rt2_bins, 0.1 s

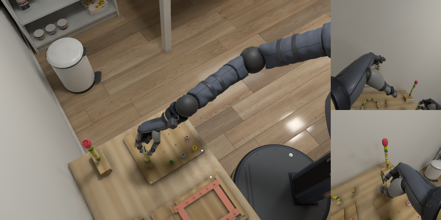R 698 21 163, 19 64 -74, 96 -28 0, 7, tips 15 29 125, 16 60 125, 7 43 69, -10 41 62, -21 40 56. L 479 311 411, 75 -54 -38, -66 -62 -42, 96, tips 15 12 123, 21 -106 124, 4 -106 125, -13 -107 122, -28 -104 102. Base. Camera 595 351 1154, 3 -44 -90, -100 -2 -3

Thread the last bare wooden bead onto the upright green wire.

0 128 127 128 128 128 128 255 128 127 128 128 129 129 128 128 128 128 128 127 128 128 127 128 128 128 128 128 128 0 128 128 128 128 128 128 128 128 128 128 128 128 128 128 128 128 128 128
